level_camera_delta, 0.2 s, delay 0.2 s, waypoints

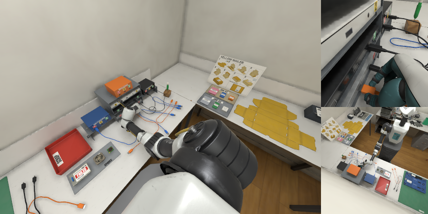R -236 694 593, -43 82 37, 63 -2 78, 7, tips 16 28 125, 17 54 125, 6 45 63, -10 43 56, -22 42 50. Base. Head -50 48. Camera 748, 0 75 67, 100 0 0

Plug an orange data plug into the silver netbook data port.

R494500500502515503493t506540482i508461474m500500501r500500501l500500501 B500500500 E501500
